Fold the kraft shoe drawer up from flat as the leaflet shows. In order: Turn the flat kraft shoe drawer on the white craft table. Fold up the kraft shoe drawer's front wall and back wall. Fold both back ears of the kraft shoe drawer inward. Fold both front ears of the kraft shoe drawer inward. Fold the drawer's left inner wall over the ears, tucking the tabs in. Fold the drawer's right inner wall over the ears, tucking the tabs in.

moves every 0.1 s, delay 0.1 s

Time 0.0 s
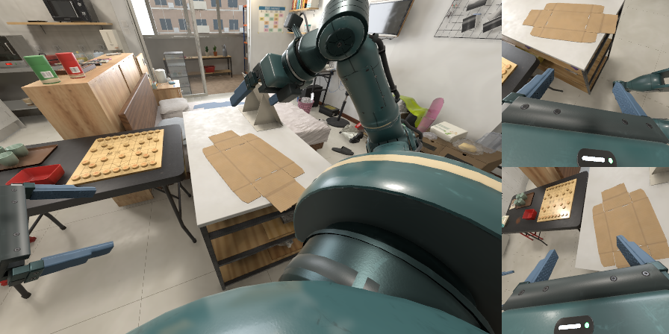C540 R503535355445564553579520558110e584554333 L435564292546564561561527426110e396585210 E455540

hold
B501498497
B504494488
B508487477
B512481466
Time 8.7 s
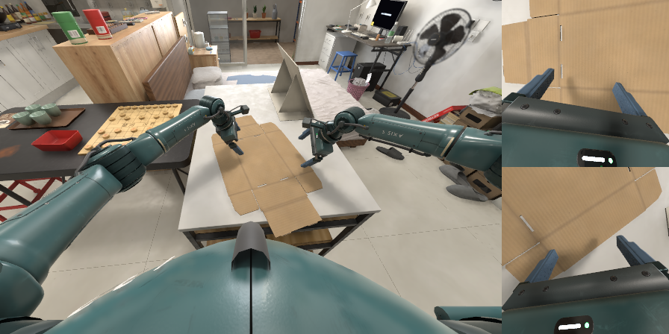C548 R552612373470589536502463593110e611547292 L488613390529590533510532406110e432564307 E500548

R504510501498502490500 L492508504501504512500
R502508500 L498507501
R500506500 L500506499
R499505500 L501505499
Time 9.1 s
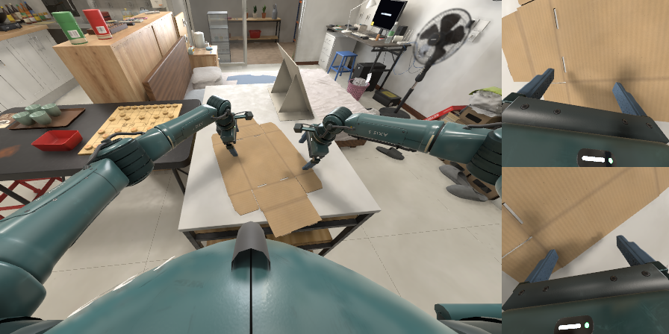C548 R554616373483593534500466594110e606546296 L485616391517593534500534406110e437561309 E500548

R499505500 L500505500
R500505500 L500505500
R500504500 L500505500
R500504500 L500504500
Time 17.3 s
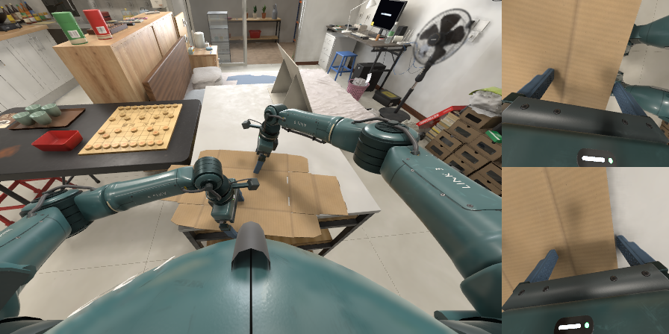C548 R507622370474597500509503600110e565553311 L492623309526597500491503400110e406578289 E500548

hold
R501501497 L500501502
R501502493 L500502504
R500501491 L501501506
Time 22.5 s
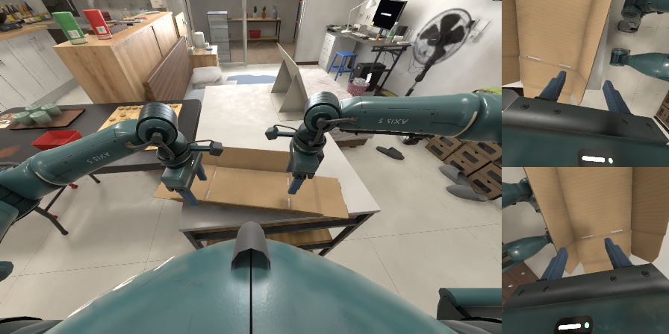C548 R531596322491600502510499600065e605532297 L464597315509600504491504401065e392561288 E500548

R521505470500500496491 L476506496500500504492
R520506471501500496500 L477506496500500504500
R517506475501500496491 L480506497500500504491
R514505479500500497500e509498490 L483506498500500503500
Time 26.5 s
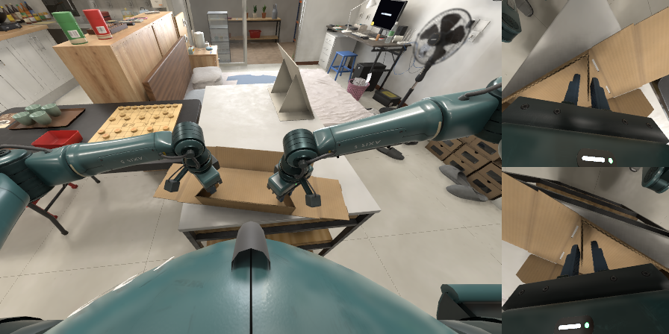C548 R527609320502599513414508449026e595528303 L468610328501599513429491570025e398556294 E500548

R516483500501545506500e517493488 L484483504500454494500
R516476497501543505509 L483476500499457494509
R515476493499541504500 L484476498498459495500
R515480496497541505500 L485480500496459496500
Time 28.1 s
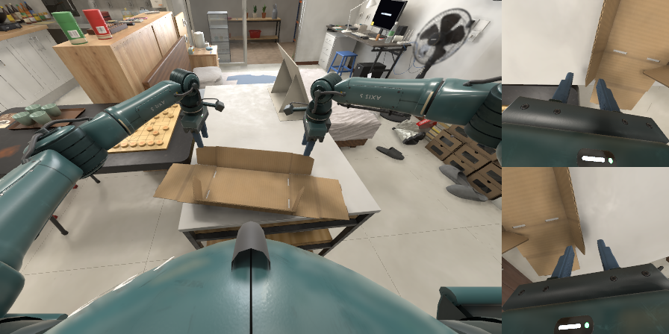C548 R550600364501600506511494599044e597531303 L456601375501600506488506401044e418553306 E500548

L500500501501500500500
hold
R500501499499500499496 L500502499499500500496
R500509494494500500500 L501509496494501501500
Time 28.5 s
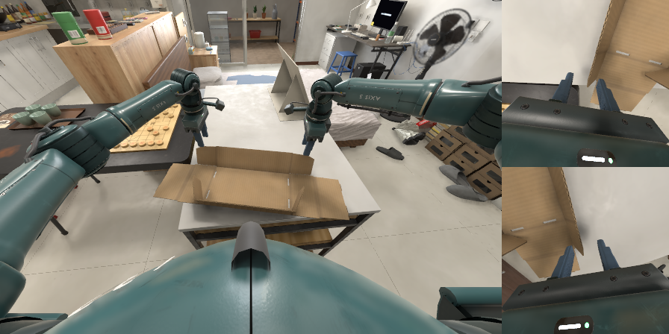C548 R550600364500600507512493599044e596531303 L456601376501600507489507401044e419553307 E500548

R499517490490501501488 L501518493490502501486
R499521489490501502500 L500522491490501501500
R499521489492500501483 L499521490492500501483
R499515489 L498514490496500501500
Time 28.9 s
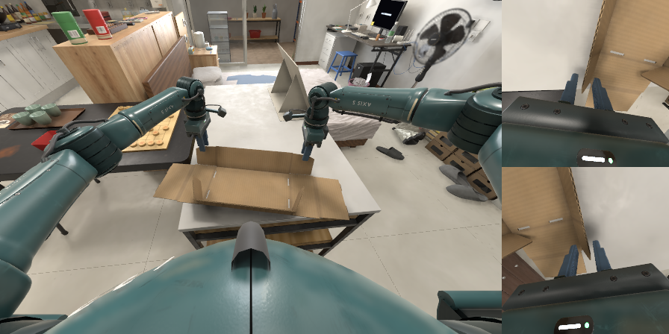C548 R550606361499600495513505599028e594535304 L456607373500600495487495401028e423554308 E500548

R498507488498500500480 L499507489499500501481
R499502488499501500500 L498502489500499500500
R499500489500503500500 L499501489500497500500
R499502492500508499500 L499503492500492500500
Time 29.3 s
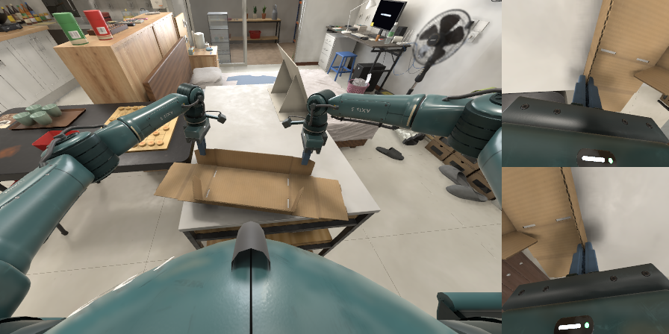C548 R550609356499600491514509599002e595536304 L455610368498600492488492401002e421557307 E500548

R499502492500515499500e503495498 L500502492500485501500e493503497
R497501490499526498500 L501502489500474502500e492507495
R494501487499537497500 L503502485500463503500
R490501485499546496500 L506502483500454504500
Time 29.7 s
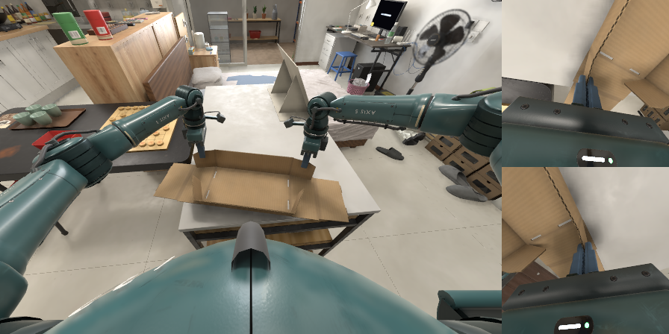C548 R549609352499600492543508590002e597534303 L455610364498600492518492402002e417558305 E500548

R486501485498551495500 L510502483500449504500
R483501488498553495500 L514502485500447505500
R481501491498553495500e490493505 L516502487500446505500
R479501495498553495500 L518503491500446505500
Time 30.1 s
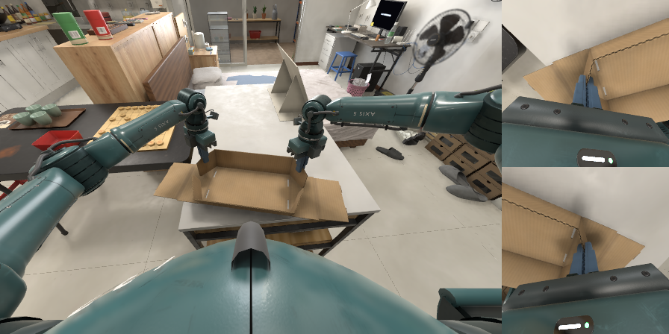C548 R543609346499600492593504535002e597533303 L460609357498600492581496442002e414562303 E500548

R479502499498553495500 L520503495500446505500
R479502504498554494500 L520503499500446505500
R481503507499553494500 L520504503501447505500e516502505
R484503510499550495500 L517504506501450505500
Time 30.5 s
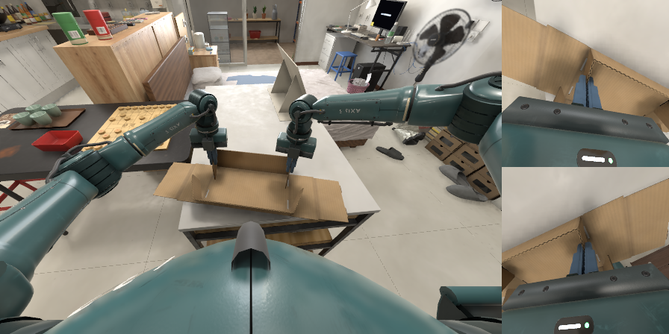C548 R534608346499600492591498458002e591530306 L468609355499600491599503517002e419565304 E500548

R487503511499544495500 L514504508501455504500
R491503510499535496500 L510504508500464503500
R494503508499525497500 L506504507500474503500
R497503504499513498500 L502504504500487502500
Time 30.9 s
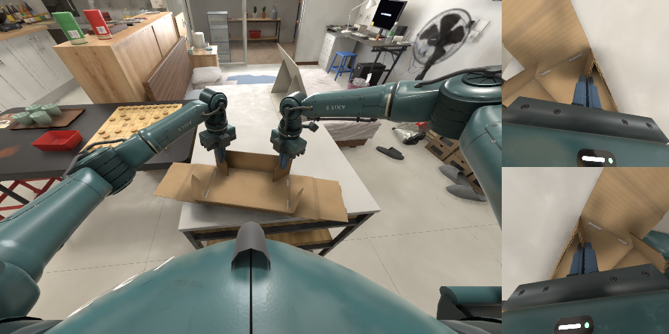C548 R529609351498600492552494415002e584530308 L474609358499600492572507569002e426565306 E500548

R500503500500501499512 L498503500500499500512
R503502495500485501500e503498499 L494503496500514499500
R507501491500470502524e508497497 L490501494500528498518
R511498490500459503500 L487496494499540496500
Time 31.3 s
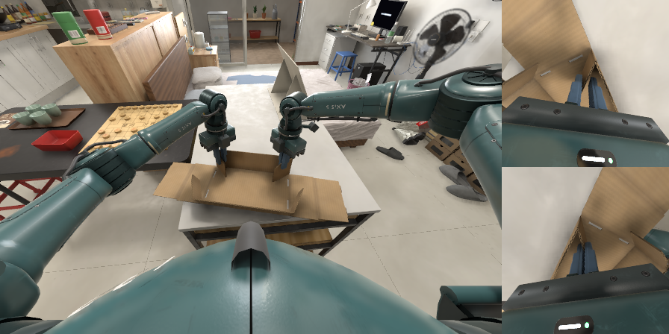C548 R529608350498600492559495419002e584529308 L473610357499600492578506563018e426565306 E500548

R515494491500453504534 L484491496499547496513
R516484495500454504500 L484482499499546496500
R516475497501459504527 L484476501500540496509
R513475493505475501500 L486475498505525497500
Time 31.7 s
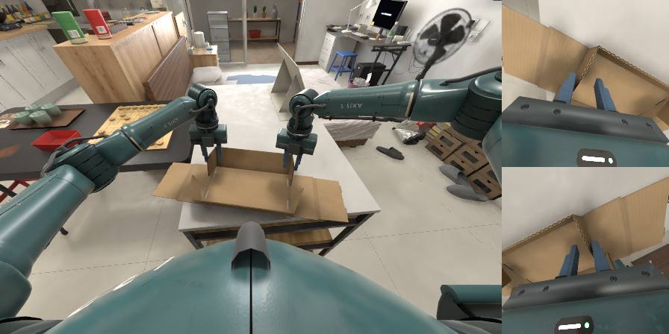C548 R535604346499600492596499473030e591529305 L467605356498600491600502502040e419562305 E500548

R512480488509491499523 L485480492509509498514e470492489
R522490484511499498500 L474490490512501499500
R537499483512500498520 L460500493513500499520
R551506483512500497500 L446506496512500499500
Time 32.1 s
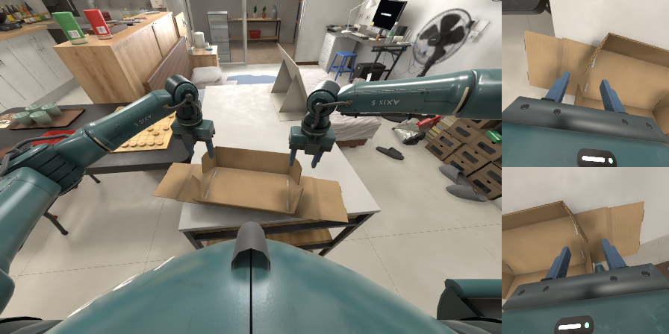C548 R544597341501600506599500487062e601523299 L457598352500600506599501487062e407558300 E500548

R559508483512500497519e546503455 L438508499511500500520
R564514482510500497500e545509449 L433514500510500500500
R563520483508500498519 L434520501509500500519
R560525486507500498500e534527446 L437525502507500500500
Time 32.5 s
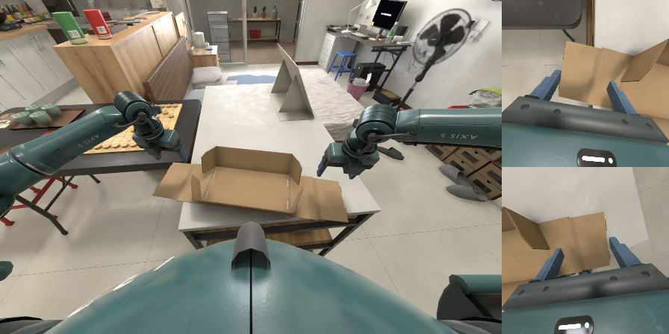C548 R570602334505597522599498487090e621525279 L429603352501597523599502487091e386558283 E500548

R555527488505500498511 L443527502506500500510
R546527490503500499500 L452526503
R536524493502500499505 L463523503502500500505
R528521496 L472520503
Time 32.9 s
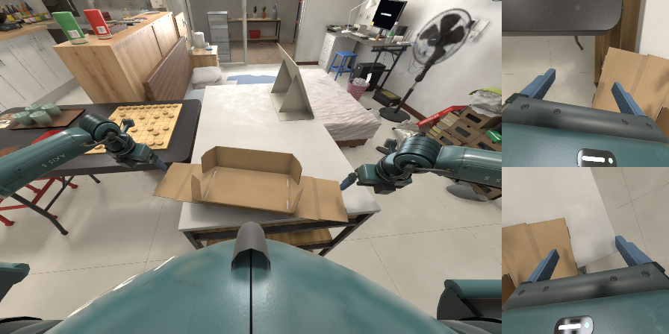C548 R591612329506596529599497488105e633534259 L408613353501596529599503487105e377558269 E500548

R520517497 L479515502501499501500
R510509498 L489508501
R503503499
hold
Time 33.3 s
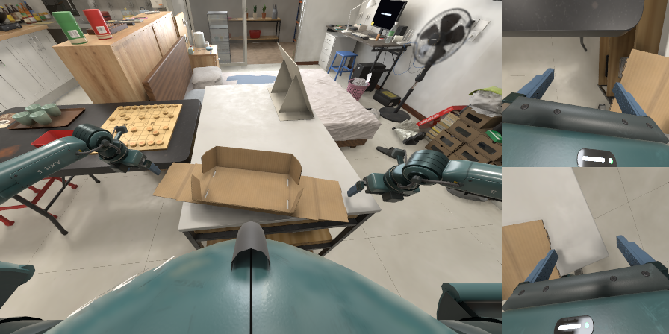C548 R600619327507595530599496488110e634537254 L399619354500595531599504487110e376558266 E500548

hold
R498504497501501500500 L500505504500501500500
R497507494501502500500 L499511507500502500500
R497508495500502500500 L499513505500502500500
R499507498 L499511501
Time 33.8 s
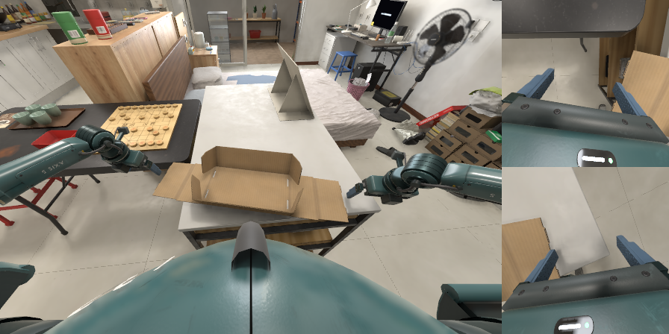C548 R599621326508595530599496486110e634537253 L399621355501595531599504486110e377559267 E500548

R500506499 L500510500
R500505500 L500509500
R500504500 L500508500
R500503500 L500506500
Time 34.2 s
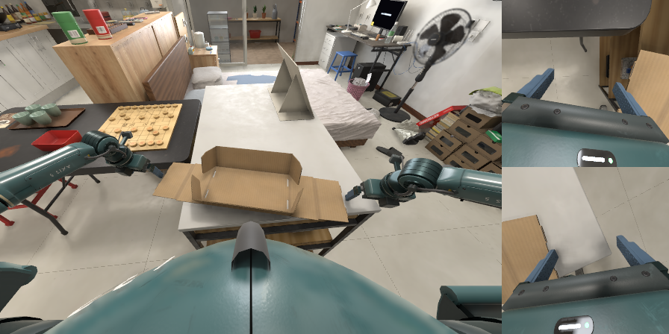C548 R599623326508595530599496485110e634538254 L399626356501595531599504485110e378561268 E500548

R500502500
hold
hold
R498501500 L504500500
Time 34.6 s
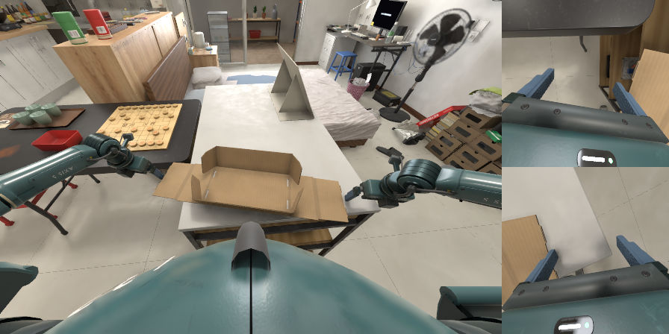C548 R599624326508595530599497485110e634538254 L399628356501595531599504485110e378562268 E500548

R495500501 L507500499
R493500501 L508500499
R494500501 L506500499
R495500501 L505500499
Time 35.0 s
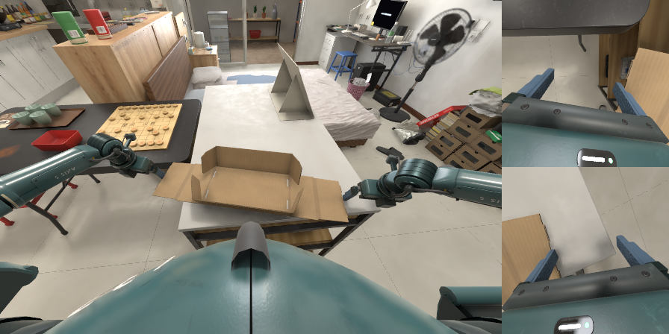C548 R597624326508595530599496485110e634538256 L401628355501595531599504485110e378562268 E500548

R494500501 L506500499
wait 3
R495500501
R495499501 L505499500
R494496501 L506496500
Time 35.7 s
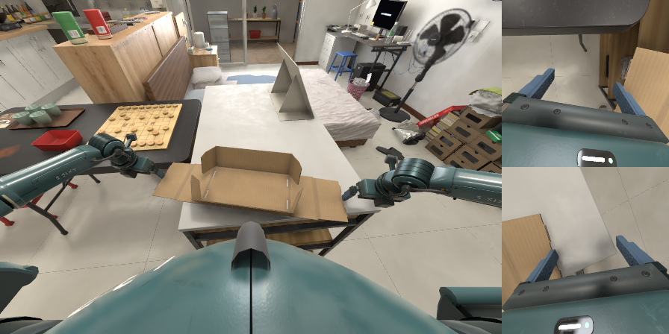C548 R596624326509595530599495485109e633538257 L402627355500595531599505486109e378562268 E500548

R494491501 L506492500
R493486501 L507488500
R492484502 L509485500
R490482502 L512483499
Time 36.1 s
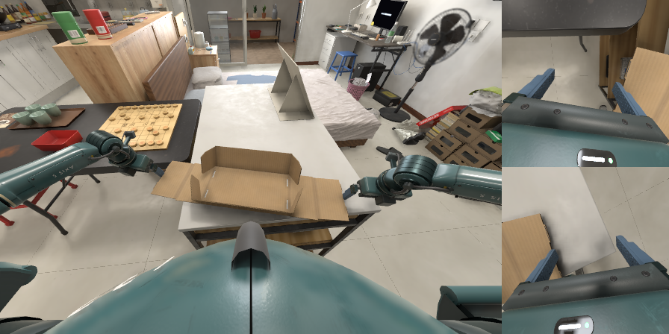C548 R596620326510595530599495485108e633537256 L402624355499595531599505486108e378561268 E500548

R487479502 L514481499
R484479503 L517480498
R481480503 L520481498
R479482504 L523484497
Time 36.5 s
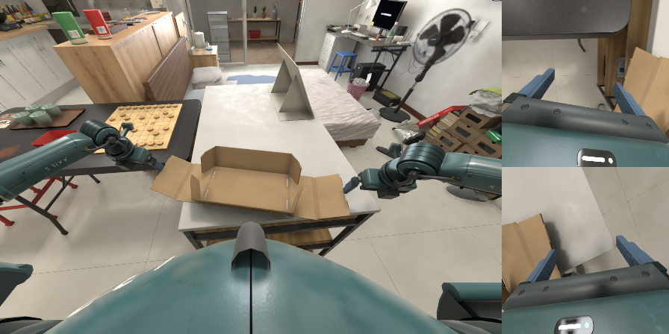C548 R593613326509595530599495485109e633536256 L404617355500595531599505486108e377559268 E500548

R478488504 L523489497
R484500503500500503500 L517495498499500497500
R490510502500500504500 L511500499499500496500
R492504501501500504500 L508495500499500496500
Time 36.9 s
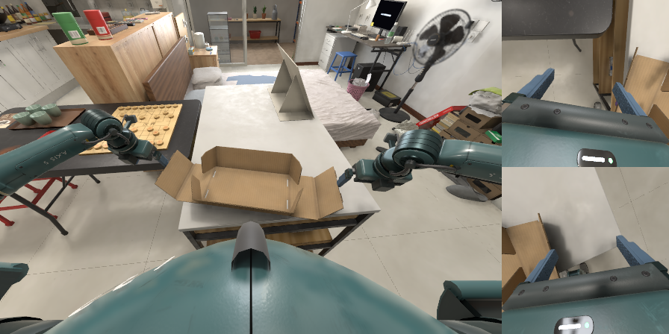C548 R585606328507595530599498485110e632535259 L413609354502595531599502485110e378558270 E500548

R491491501501500504500 L510488499500500496500
R485479502 L516479498500500497500
R478472504 L522473497
R470470505 L530469496e505491513
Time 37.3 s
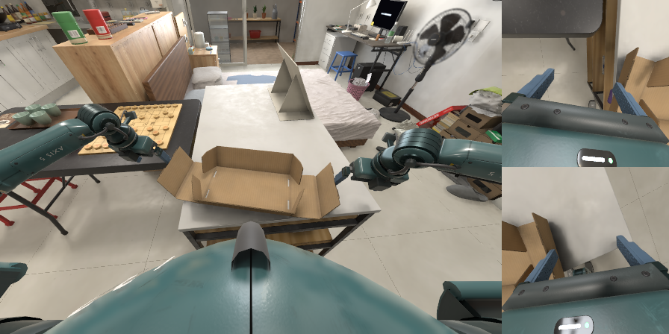C548 R581604328502595531599503485110e632534260 L417604353508595530599497485110e378557271 E500548

R465471506 L535471495e508494516
R461476507 L540476494e512497520
R459482507 L543482494e515501522
R459489506 L542489494
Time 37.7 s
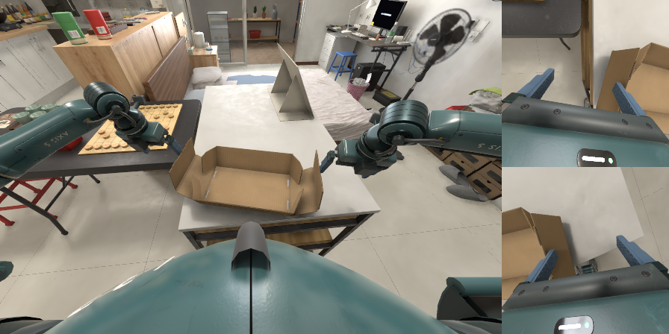C548 R566591331502595531599503485110e626528272 L432592351508595530599497485110e381555278 E500548

R459494506 L541495494
R465501505e475492529 L534501495
R473505504 L527505496
R479508504 L517506497
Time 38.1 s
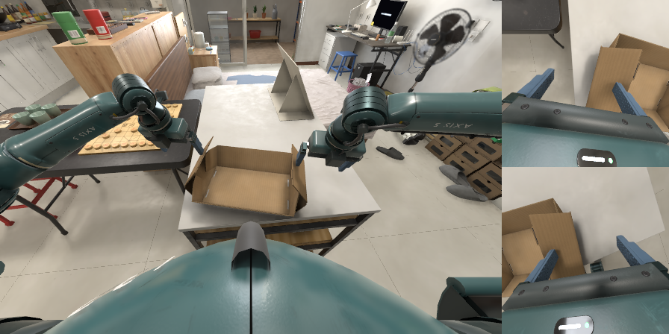C548 R549589333502595531599503485110e616524286 L449589348508595530599497485110e389556286 E500548

R482510503 L509505498
R485510502 L500500500
R489509502 L493496501
R494506501 L487492502
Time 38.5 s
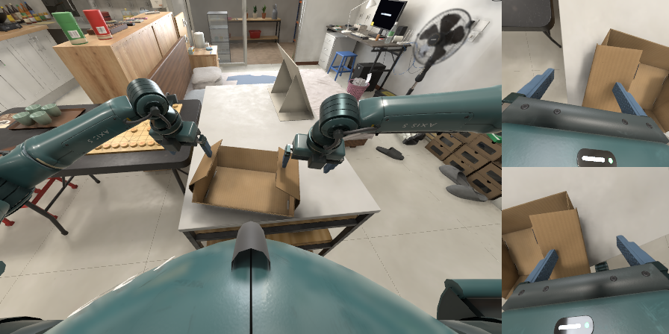C548 R540592334501595531599504485110e609525293 L454590347508595530599496485110e391558288 E500548

L484489503500501501500
L480482504499504501500
L480478504499510502500
L490485501498521504500
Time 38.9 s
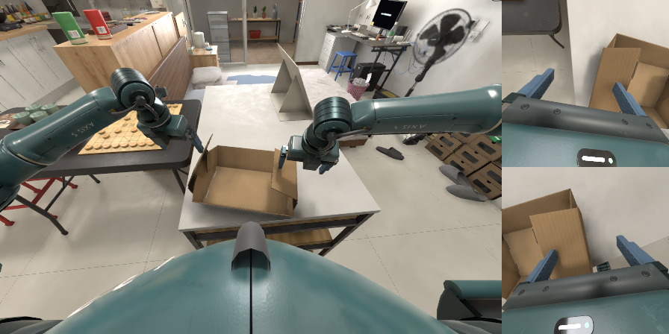C548 R538593335501595531599504485110e608525294 L447585348508595529598497483110e388555286 E500548

L502495498496532506500
L511500496496541506500
L514502495496548505500
L516506495496551503500
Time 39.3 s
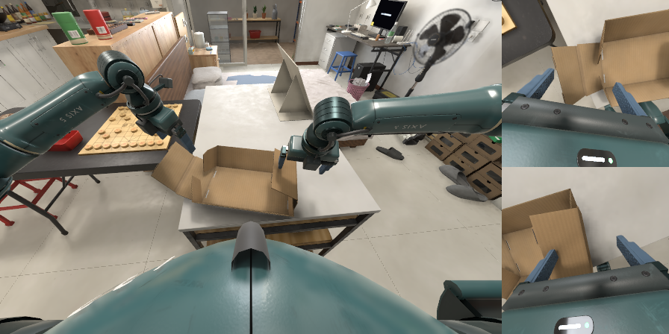C548 R538593335501595531599504485110e608525294 L446581348512597520582502442110e388552288 E500548

L517510495497551502500
L517515495498546500500
L516519496499539498500
L511522497500528498500
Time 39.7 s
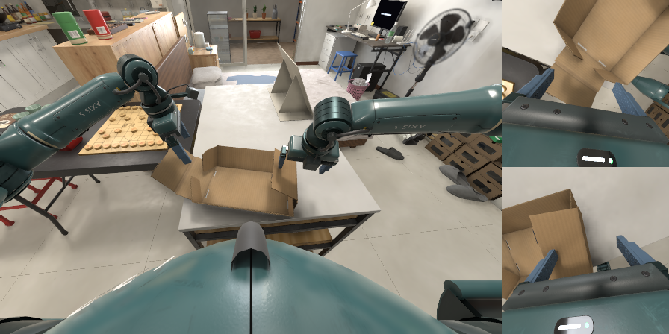C548 R538593335501595531599504485110e608525294 L453585346518598504521500402110e393553292 E500548

L507523497500518499500
L505521499500511499500
L503517499500508499500
L502510500
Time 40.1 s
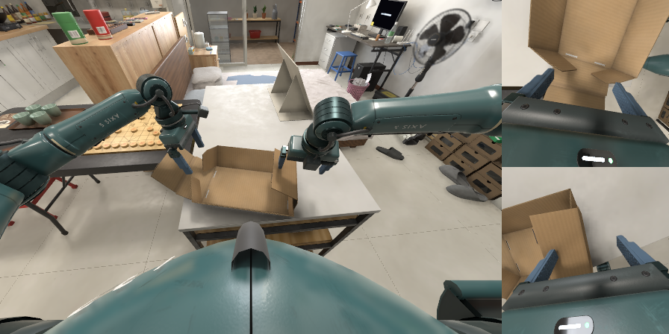C548 R538593335501595531599504485110e608525294 L457595345520598498489500401110e396557293 E500548

L501504500
L500500500500500500500
hold
L500501500
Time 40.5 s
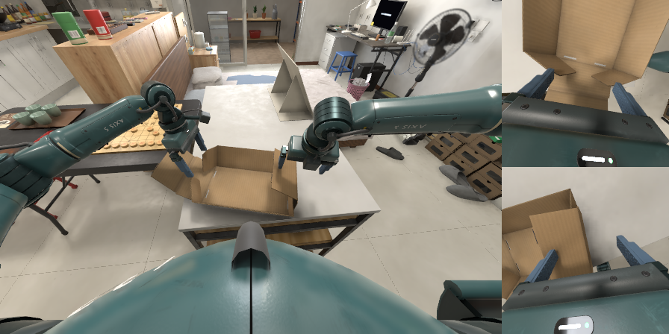C548 R538593335501595531599504485110e608525294 L458597344520598497485500401110e396558293 E500548

L499506501
L498511501500501500500
R501502499 L498511501
L500508500500500500486
